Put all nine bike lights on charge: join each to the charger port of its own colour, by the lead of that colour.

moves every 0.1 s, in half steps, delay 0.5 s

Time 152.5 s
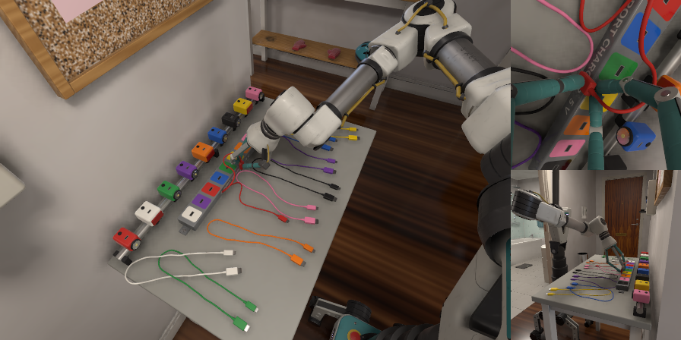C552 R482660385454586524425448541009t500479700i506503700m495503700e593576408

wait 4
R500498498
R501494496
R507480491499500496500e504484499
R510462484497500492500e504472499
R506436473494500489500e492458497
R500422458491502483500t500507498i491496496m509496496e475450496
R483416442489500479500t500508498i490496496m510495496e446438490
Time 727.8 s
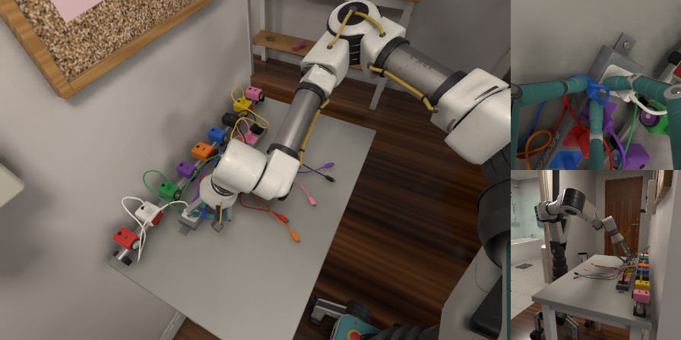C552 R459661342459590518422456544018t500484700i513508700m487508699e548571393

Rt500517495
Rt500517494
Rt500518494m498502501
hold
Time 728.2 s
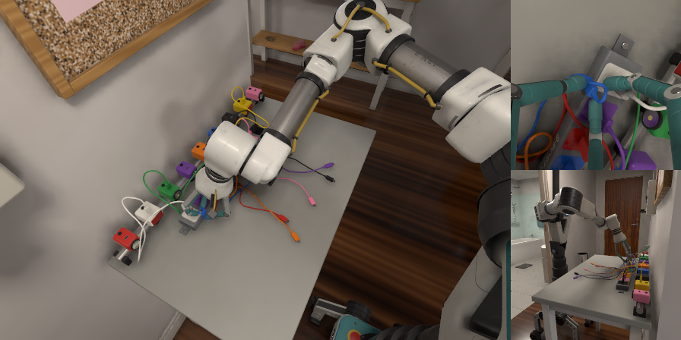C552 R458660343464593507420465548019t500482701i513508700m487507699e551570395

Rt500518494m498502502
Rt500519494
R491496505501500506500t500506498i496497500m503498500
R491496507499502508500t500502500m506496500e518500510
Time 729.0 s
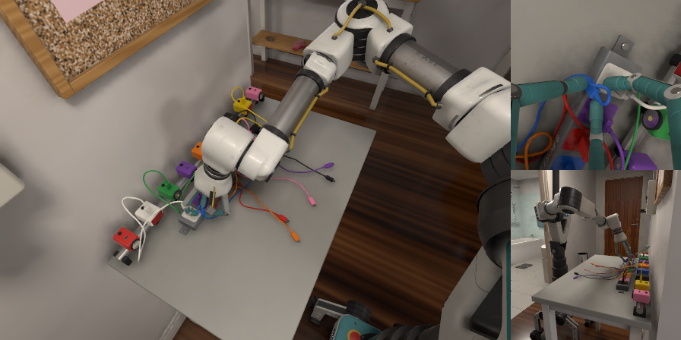C552 R458660342465594506419467549019t500484700i513508700m486509700e551570395

Rt500504499i495497500m505497500
R500496500i495497499m506497499
R502496498i493497499m506497499
R504496497t500508498i493498497m507497497
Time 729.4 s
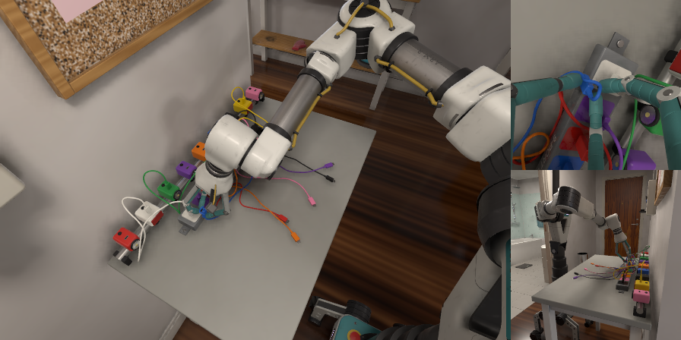C552 R458660343462593504421465550013t500477701i507504700m493504700e553569396

R505496495t500512496i488495494m512494494
R505496495t500511497i488495495
hold
R505494495
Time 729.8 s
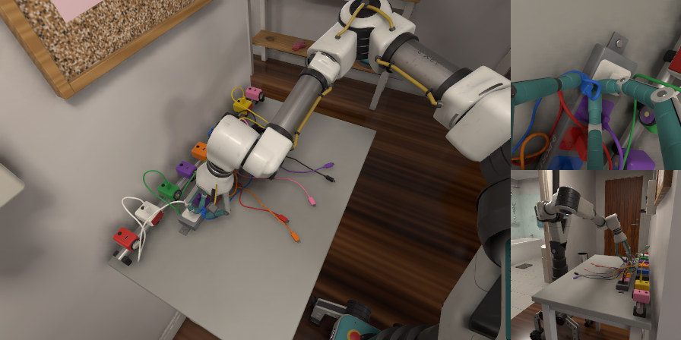C552 R458660343461592504421464550010t500476701i505501701m496501701e554570397

R505492495
R505492495
R505492495t500508498i487495495m513495495
R507492493t500509497i485494494m515494494
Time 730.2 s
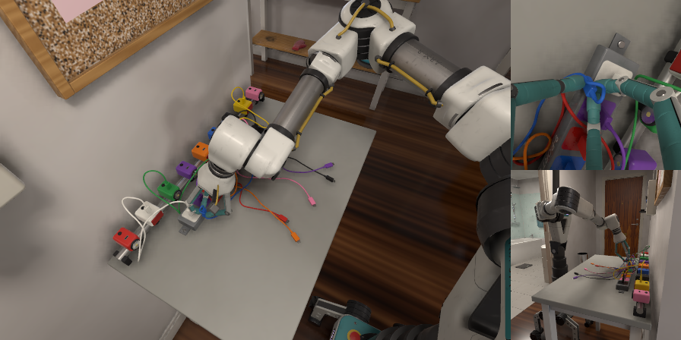C552 R458659343461592504421464550006t500481699i505500700m496499700e554570397

R507488493t500510497i484493493m516493493
R509488493t500511497i483493493m517492493
R509486493t500510497
R509486493
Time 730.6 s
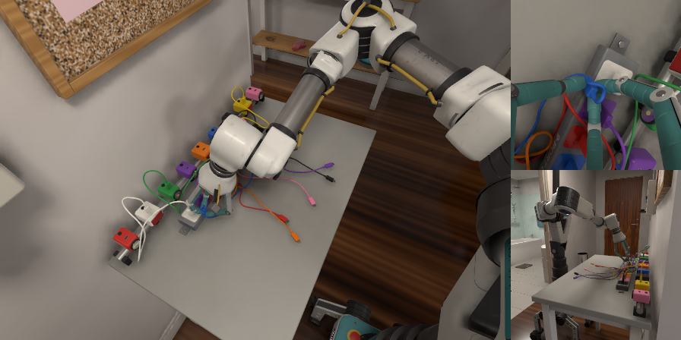C552 R459659343461592505421464550005t500482699i505500700m496500700e555570397

R507488495m517492492
R505492495
hold
hold
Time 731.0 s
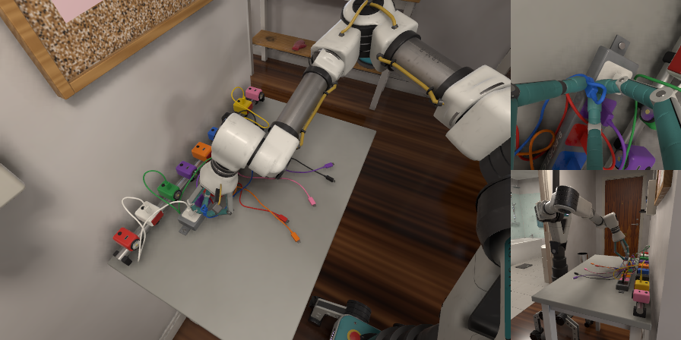C552 R460657342461592504421464550004t500483699i504500700m497500700e555569397

hold
R511490494t500518493i474487486m526487486
R521478491t500521492i471485484m529485484
R537462491502500498500t500521492i470485483m530484483
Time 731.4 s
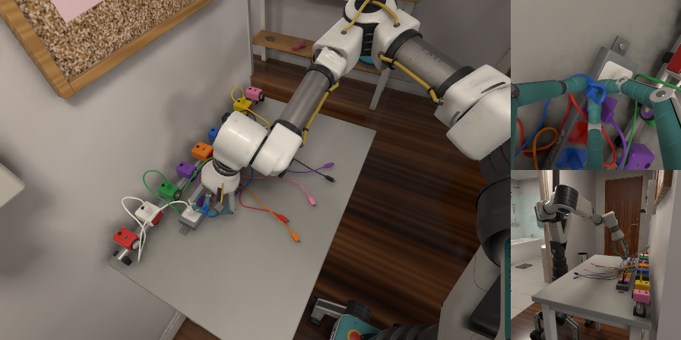C552 R461656342461592504421464550004t500483699i504500700m497500700e556568398

R546448497501500496500t500521492i469484483m531483482
R556436512501500494500t500522492i468483482m533483481e553458515
R561430528501500494500t500523491i466483481m534482480
R563432543503500492500t500524491i465482480m535481479
R559436556503498492500t500525490i464481479m536481478
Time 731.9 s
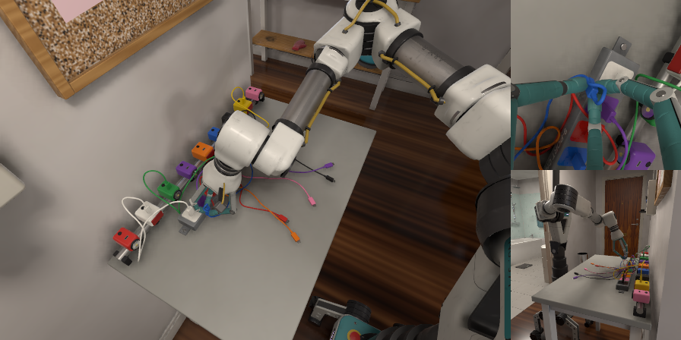C552 R463654341461592505421464550002t500485698i504500700m497500700e558567398

R550442567503498492500t500526490i463480478m537480477
R545444576503500492500t500527489i462480477m538479476
R538450583503500492500t500528489i461479476m539479475e576484511
R531454586503500492500t500529488i460479474m541478474
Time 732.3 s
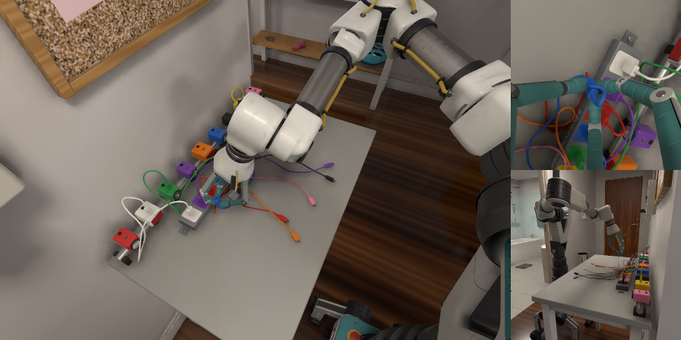C552 R471645343463593505420466550002t500485698i504500700m497500700e565562400

R523462592503500492500i459478474m541478473
R516466595503500490500
R507472600503500492500
R497478602503500492500
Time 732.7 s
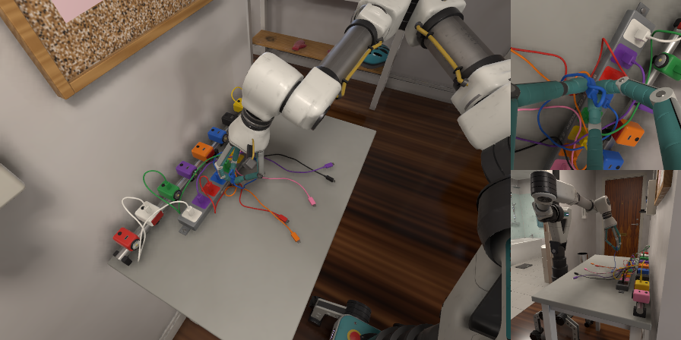C552 R481635354467594506418468548002t500485698i504500700m497500700e578558404

R486486601503500492500
R476494598503500492500e486498498
R465502596505500491500
R457510591505500493500
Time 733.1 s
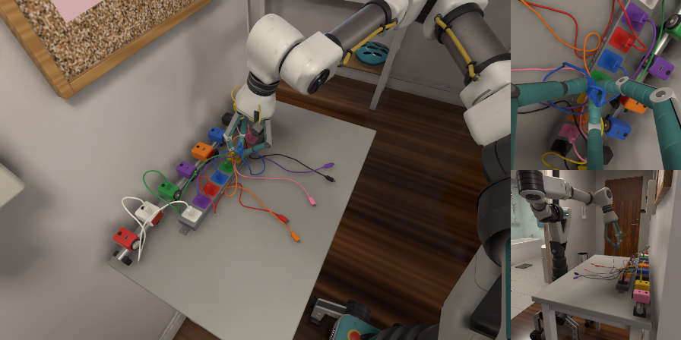C552 R485628370472596507417472548001t500485698i504500700m497500700e588556405

R450520584505500493500
R444532577
R443540565e440512493
R445546554502500500500
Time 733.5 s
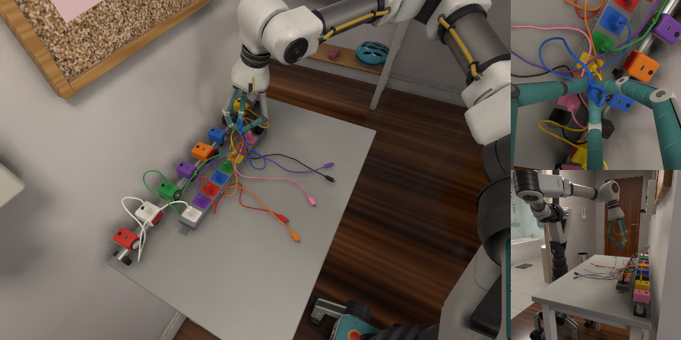C552 R483626390477597508415477548001t500485698i504500700m497500700e588556405

R455546537
R467542523
R481528511
hold
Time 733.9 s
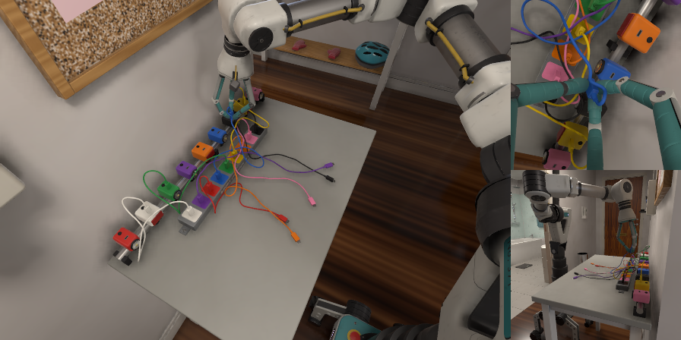C552 R476629404481598509414479547001t500485698i504500700m497500700e581557404

hold
hold
hold
hold
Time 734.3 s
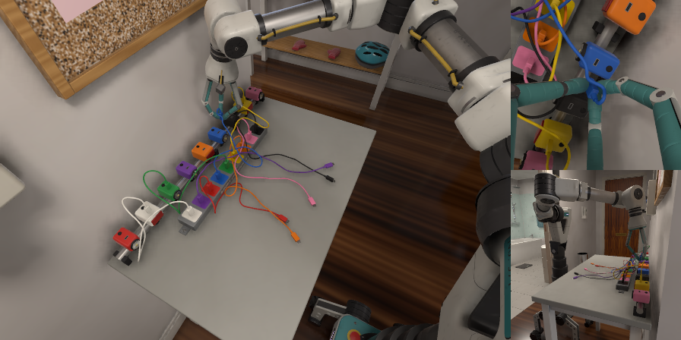C552 R467638412482598509414480547001t500485698i504500700m497500700e573560403

hold
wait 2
R499498492504500501500
R496504486507500503500
R493512483511500504500
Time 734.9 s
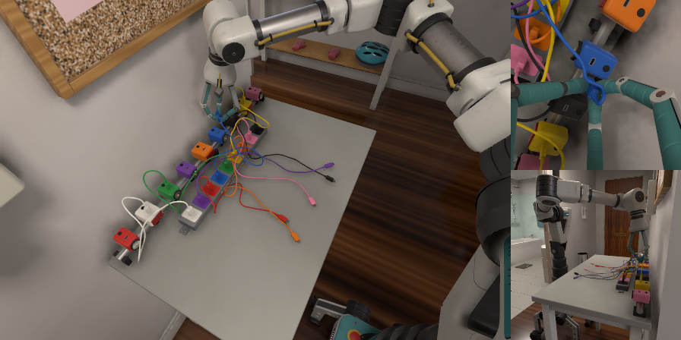C552 R466640412481598510414479547001t500485698i504500700m497500700e572561403

R493520479513502506500
R493526481517502508500
R495526480517500508500
R498520484513500508500
R499516490511500506500
R499510494e498502500
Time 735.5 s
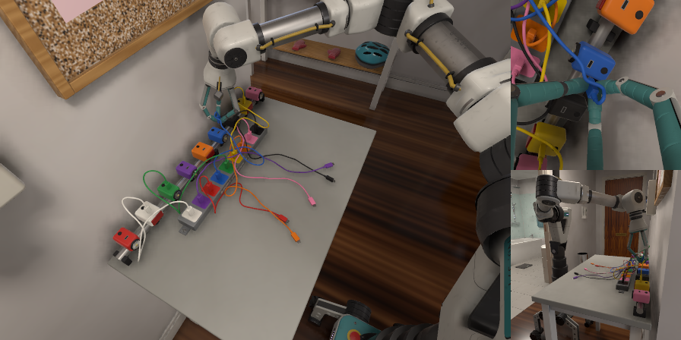C552 R465640411480597513415476546001t500485698i504500700m497500700e572561403

R500506498
R500502500
R500504502
R500504502
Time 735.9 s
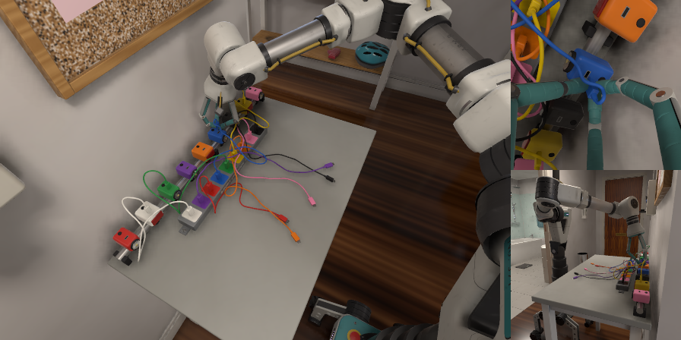C552 R464645409476595522416468544001t500485698i504500700m497500700e572563403

R500506500
hold
hold
hold
